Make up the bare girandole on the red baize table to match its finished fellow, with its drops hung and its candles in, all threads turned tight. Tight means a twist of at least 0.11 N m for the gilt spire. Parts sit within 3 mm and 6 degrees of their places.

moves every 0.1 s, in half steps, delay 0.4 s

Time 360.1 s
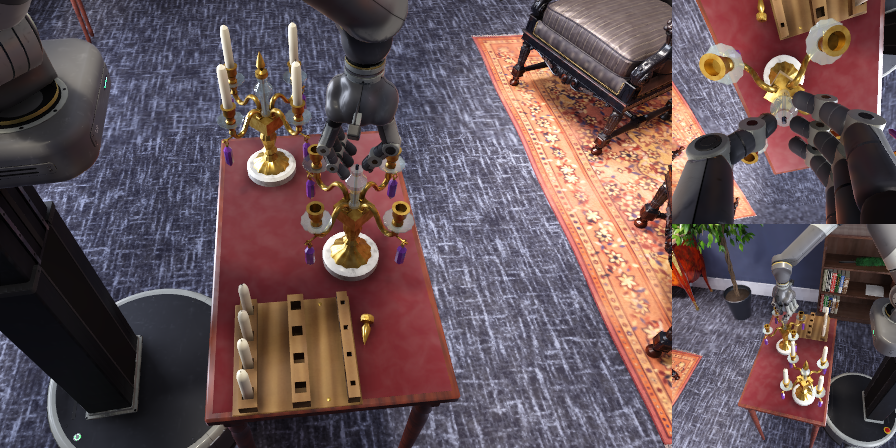C551 R516654412500600500405500531013t500480676i530517678m500516677r470517678e445528372

R498500499500604500500m500502500
R500498500500604500500i500501500
R500498500500604500500m500501500e499490527
R500500500500606500500
R500500500500604500500
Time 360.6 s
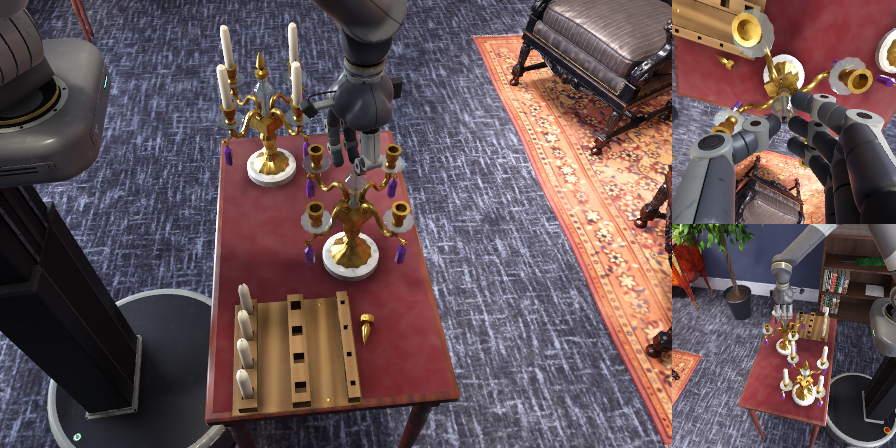C551 R515654412500600500475500597009t500484675i530516678m500516678r470516678e444524380

R500500500500604500500
R500500500500604500500
R500500500500604500500
R500500500500604500500
R498500499500604500500
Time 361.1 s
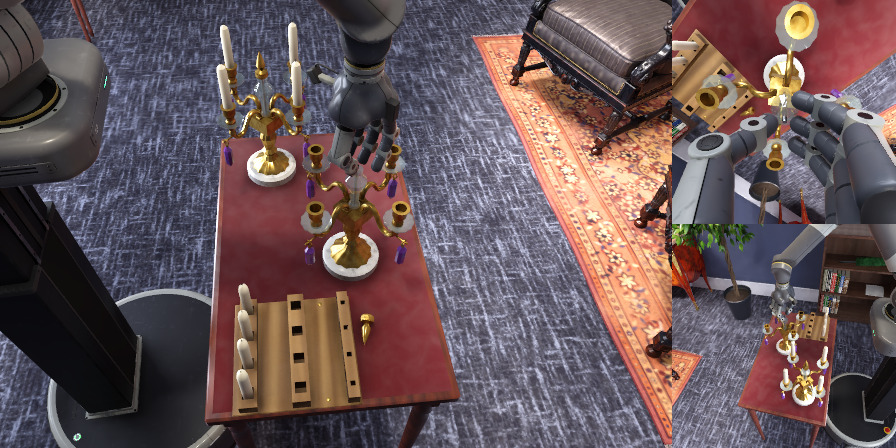C551 R516654412500600500561500579012t500481676i530517678m500517678r470517679e443521389

R498498499500604500500e498496525
R500498500500604500500
R500500500500604500500
R499500502500604500500
R500500500500604500500
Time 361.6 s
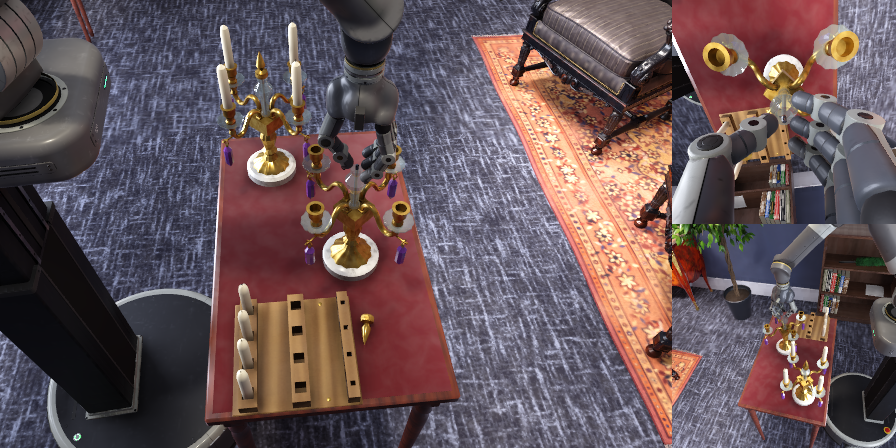C551 R515654412500600500598500480012t500481676i530517678m500517678r470517679e443519398

R500500500500604500500
R500500500500604500500
R500500500500604500500
R500502500498604499500
R500502500498604499500e499502529
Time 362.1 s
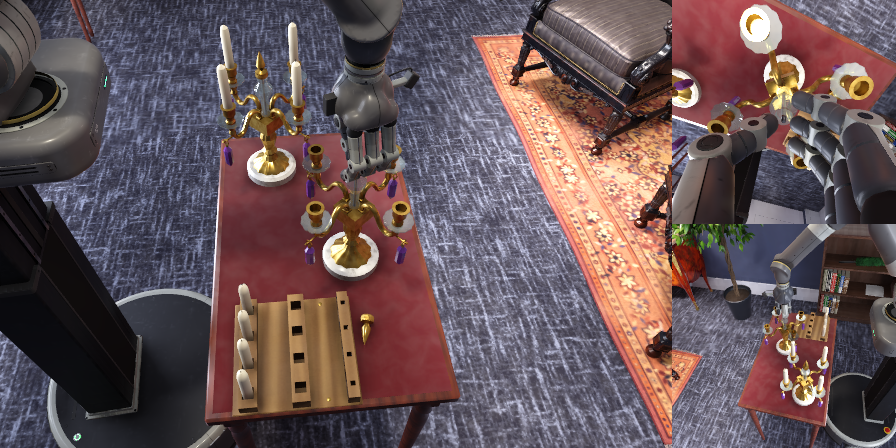C551 R515654412500600500535500406012t500481676i530517678m500517678r470517679e443518407

R500500500500604500500
R498500499500598500500
R500500500500578500500
R500500500500550500500t500494500i500506500m500505500r500506499
R500498500500508500500t500490500i500510500m500510500r500510499
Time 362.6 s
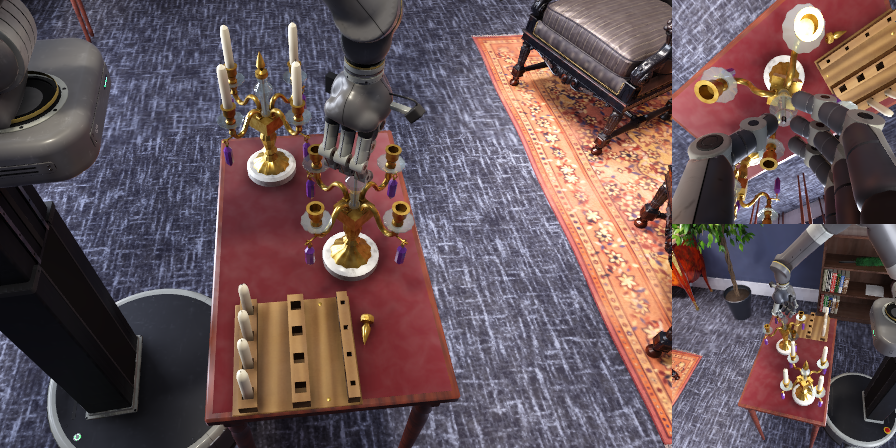C551 R516654412500600500439500421012t500481676i530517678m500517678r470517679e442519416

R500500500500466500500
R501500498500430500500r500506500
R501500498500406500500t500497500
R500500500500400500500
R500500500500398500500
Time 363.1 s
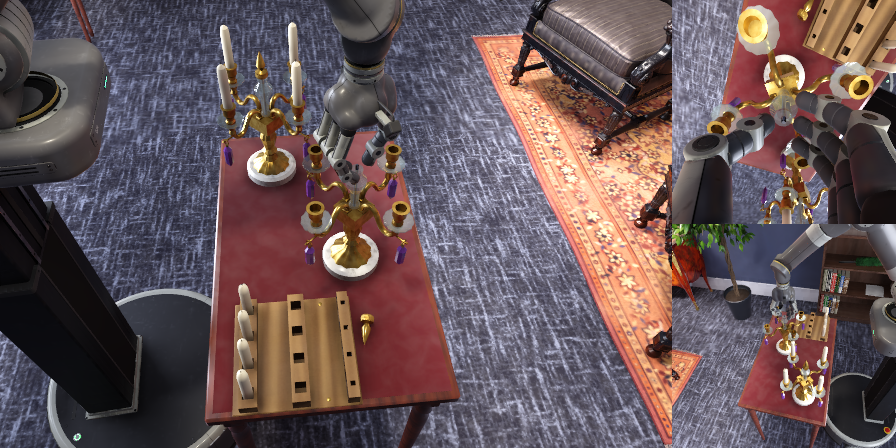C551 R515654412500600500411500454024t500475676i530523678m500523678r470523678e442520421

R500498500500398500500
R500500500500398500500e500498462
R500500500500398500500
R498500499500398500500
R500500500500398500500
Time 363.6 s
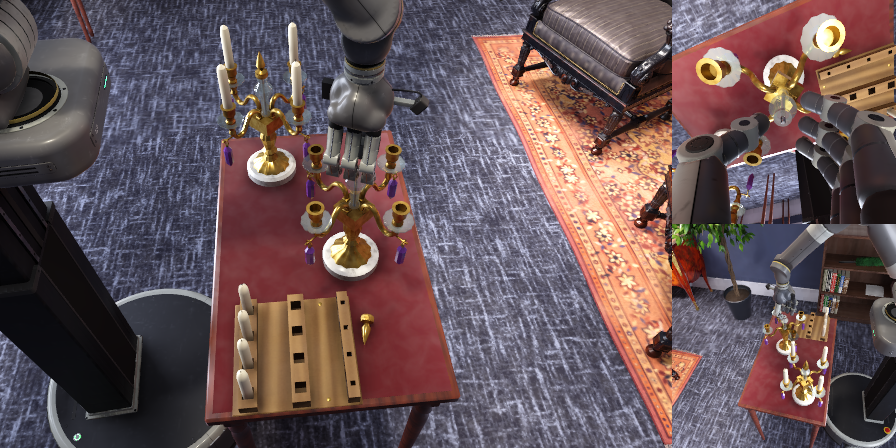C551 R516654412500600500481500402032t500471676i530526678m500527678r470527678e442519414

R500500500500400500500
R500500500500400500500
R498500499500398500500
R498500499500398500500
R500500500500398500500e503506461
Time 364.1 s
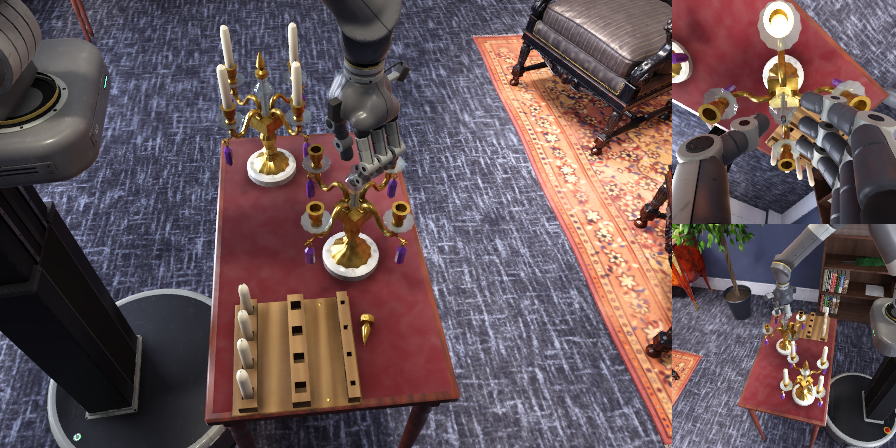C551 R516654412500600500565499424032t500471676i530527678m500527678r470527678e443519405

R502500501499400502500
R501500498499400502500
R500500500500398500500
R500500500500398500500
R500500500500398500500
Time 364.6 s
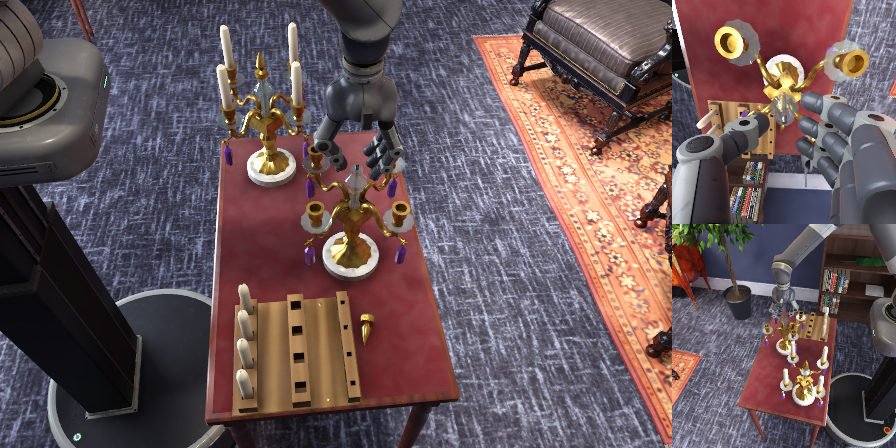C551 R515654412501600500598499521032t500471676i530527678m500527678r470527678e443519396

R500500500500400500500
R498500499500400500500
R500500500500398500500
R500500500500398500500
R500500500499400502500e503518465
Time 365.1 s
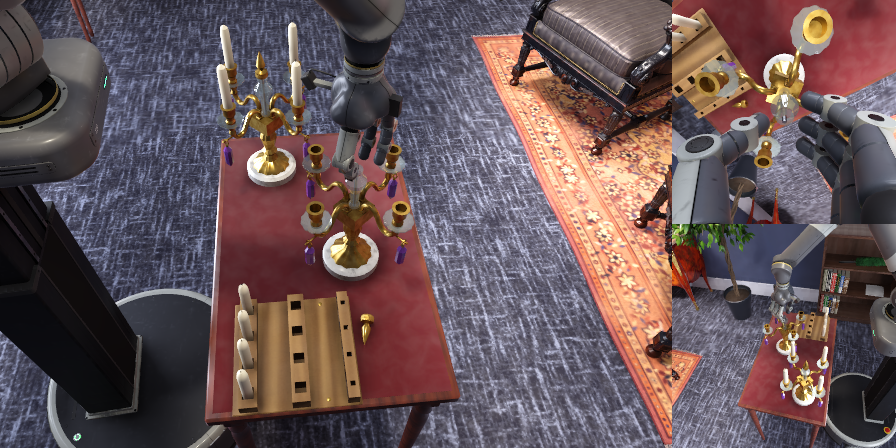C551 R516654412501600500536500593032t500471676i530527678m500527678r470527678e444522387

R500500500500398500500
R500500500500398500500
R500500500500400500500
R500500500500406500500t500505500i500495500m500495500r500495500
R500500500500422500500i500490500r500490500
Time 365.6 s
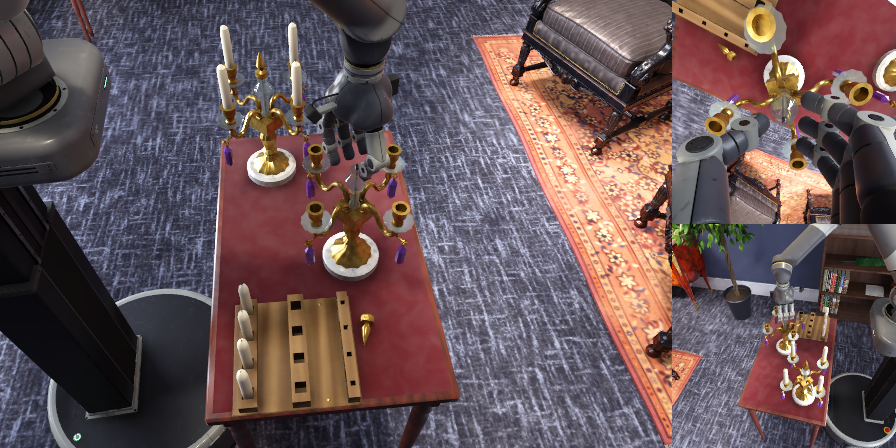C551 R515654412500600500442500582032t500471676i530527678m500527678r470527678e444525378

R500500500500446500500t500505500i500496500m500495500r500495500
R500500500500474500500t500505500i500495500m500495500r500496500
Rt500505500i500497500m500495500r500497500
Rt500501500i500499500m500499500r500499500
Rt500504499i500498500m500498500r500497500
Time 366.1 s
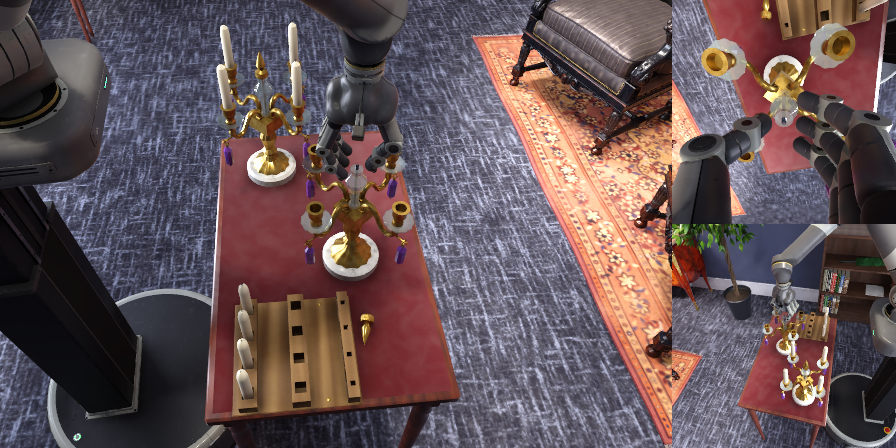C551 R516654411500600500401500515027t500474676i530523678m500524678r470523678e445529371

R500500500500512500500t500501500i500499500r500501500
R499500502500552500500t500504499m500498500r500499500
R499500502500586500500t500506498i500497499m500497499r500498499e500488519
R499500502500600500500t500501500i500499500m500499500r500499500
R501500498500604500500t500503499i500498499m500498499r500498499
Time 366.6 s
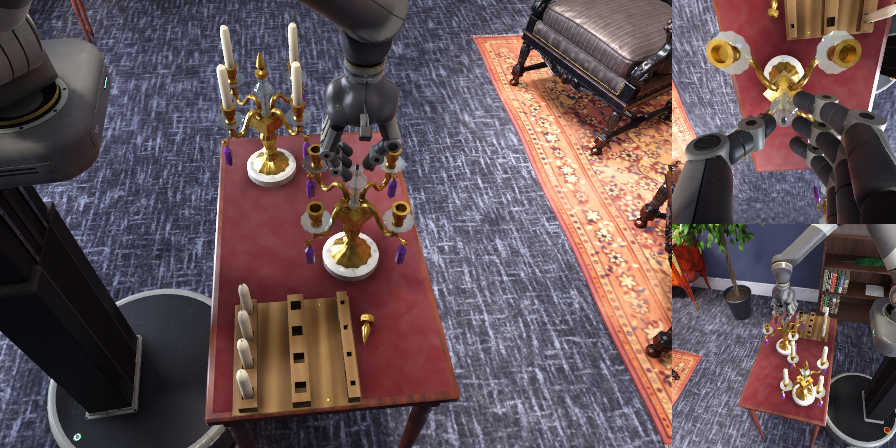C551 R516654411500600500400500504016t500479676i530518678m500519678r470518678e445529370

R501500498500606500500t500498501i500501500m500500501r500500501
R500500500500604500500t500498501
R497498501500604500500i500501501
R500500500500604500500
R500500500500604500500
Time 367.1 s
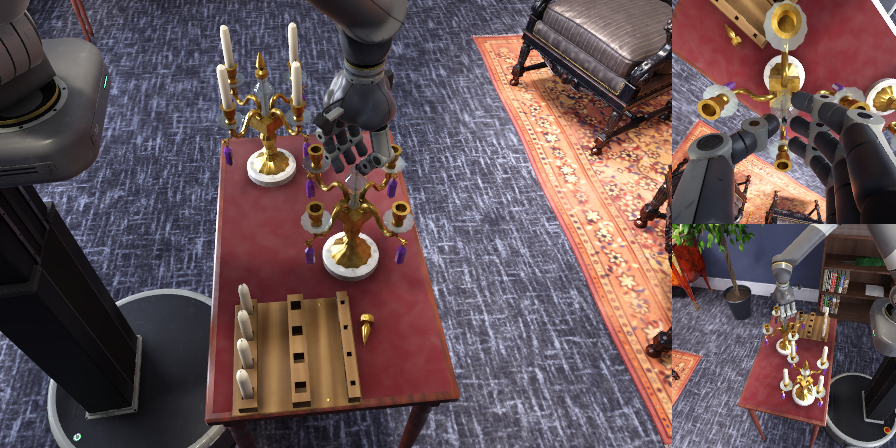C551 R516654412500600500430500571011t500483675i530516678m500517678r470517677e445526376

R500500500500604500500m500500499e498492525
R500498500500604500500
R498500499500604500500
R500500500500604500500
R500500500500606500500
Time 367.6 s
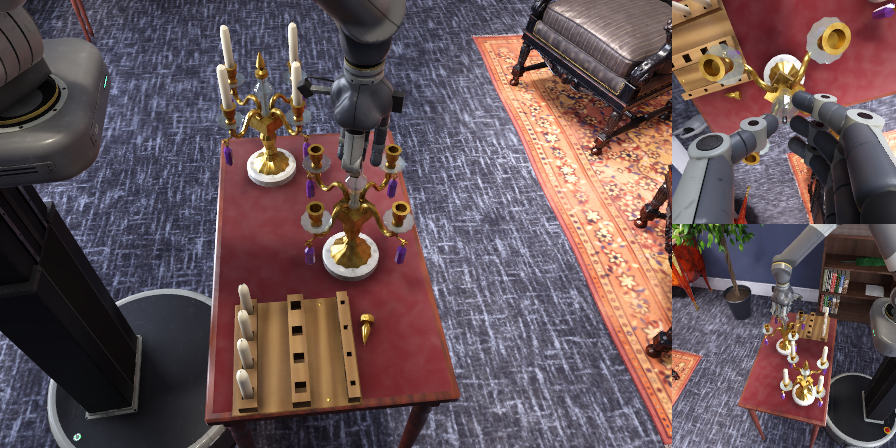C551 R516655412500600500533500594012t500481676i530517678m500517679r470517678e444522385

R500500500500604500500
R500500500500604500500
R500500500500604500500
R500500500500604500500
R500498500501604498500
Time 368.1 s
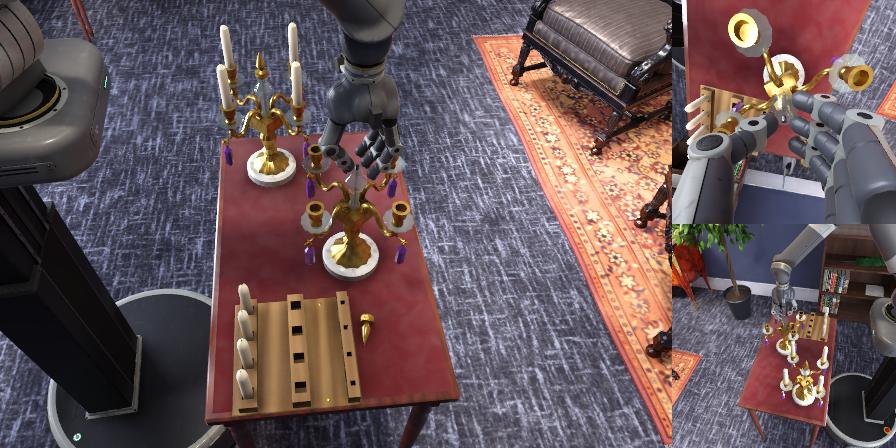C551 R516655412500600500598500522012t500481676i530517678m500517678r470517678e443520394

R500498500501604498500e497496527
R498500499500604500500
R498502499500604500500
R499500502500604500500
R499500502500604500500
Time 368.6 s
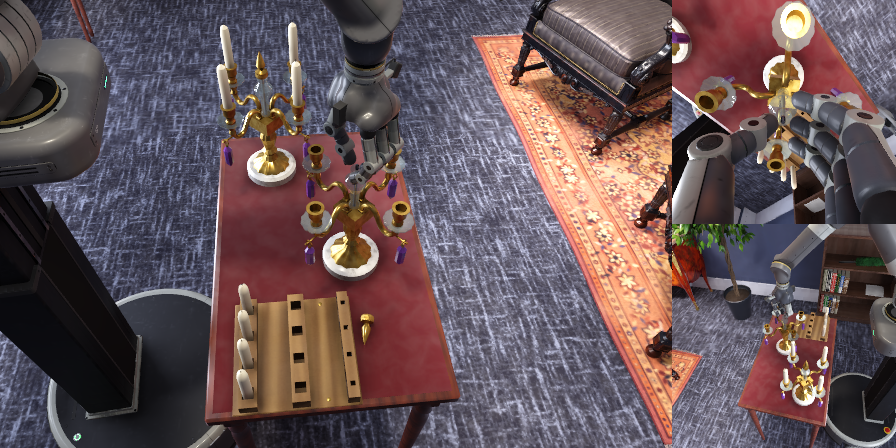C551 R516654412501600500570500429012t500481676i530517678m500517678r470517678e443519403

R500500500500604500500
R501500498500604500500e501504528
R500500500500604500500
R500500500500600500500
R500500500500580500500
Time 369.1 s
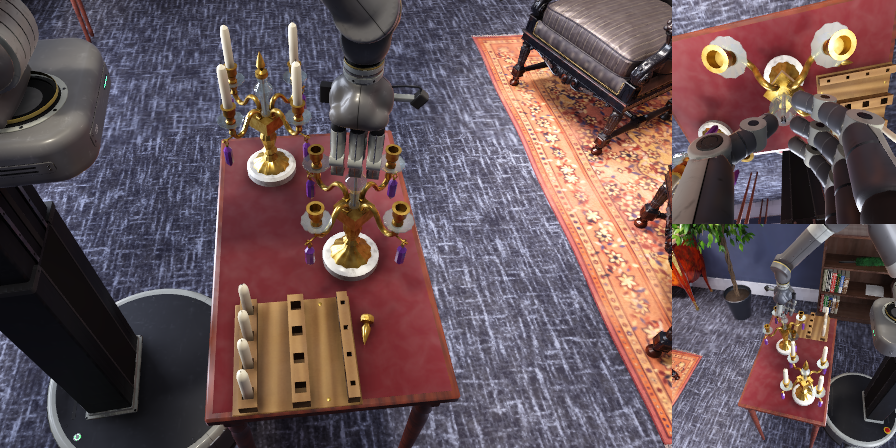C551 R515655412501600500477500403012t500481676i530517678m500517678r470517678e442518412

R500500500500552500500t500495500i500505500m500505500r500505500
R500500500500512500500t500490500i500510500m500510500r500510500
R500500500500472500500t500490500
R500500500500434500500
R500500500498408499500
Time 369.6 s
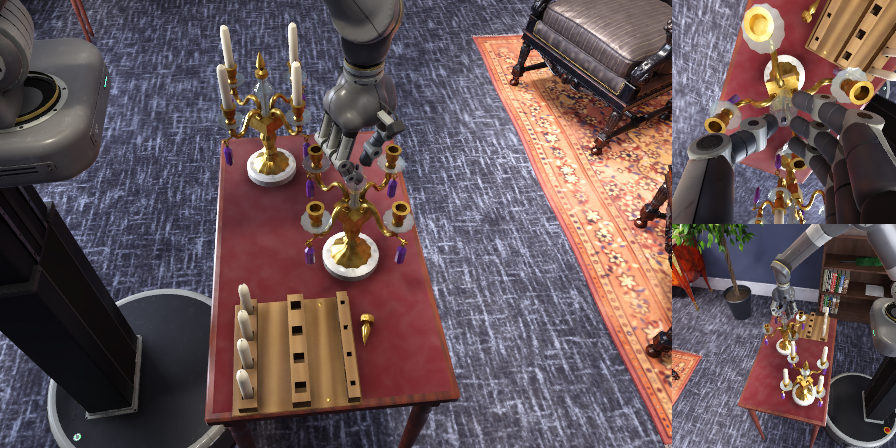C551 R515655412501600500410501456012t500481676i530517678m500517678r470517678e442519420

R501498498498398499500
R498498499500398500500e501496460
R500500500500398500500
R501500498500398500500
R500500500500398500500
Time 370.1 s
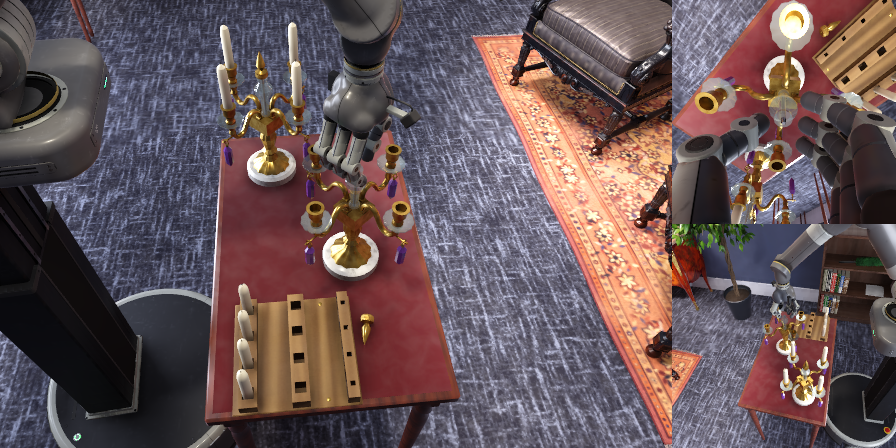C551 R515655412501600500435500424032t500471676i530526678m500527678r470527678e442519417

R499500502500398500500
R498500499499400502500
R500500500499400502500
R500500500500398500500
R500500500500398500500e501504460
